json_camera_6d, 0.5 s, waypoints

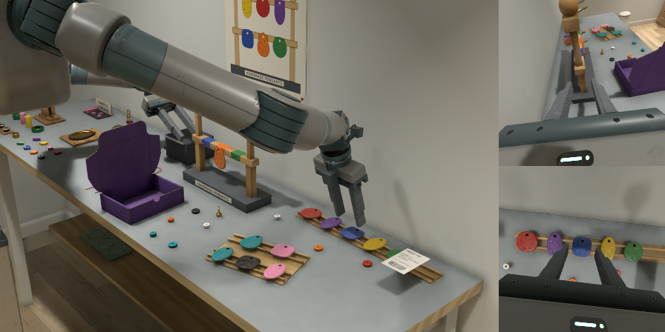R 246 121 1618, 25 80 54, 61 31 -73, 59. L -186 -96 1989, 57 71 -41, -76 27 -59, 42. Base. Camera 826, -2 -92 -40
{"right": {"position": [0.246, 0.121, 1.618], "rotation": [0.755, -0.512, 0.410, 0.606, 0.306, -0.734], "gripper": 0.059}, "left": {"position": [-0.186, -0.096, 1.989], "rotation": [0.308, -0.648, -0.697, -0.764, 0.267, -0.587], "gripper": 0.042}, "base": [0.000, 0.000, 0.000]}

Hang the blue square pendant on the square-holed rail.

{"right": {"position": [0.256, 0.159, 1.639], "rotation": [0.760, -0.509, 0.404, 0.598, 0.304, -0.742], "gripper": 0.058}, "left": {"position": [-0.186, -0.096, 1.989], "rotation": [0.307, -0.649, -0.696, -0.765, 0.267, -0.586], "gripper": 0.042}, "base": [0.000, 0.000, 0.000]}
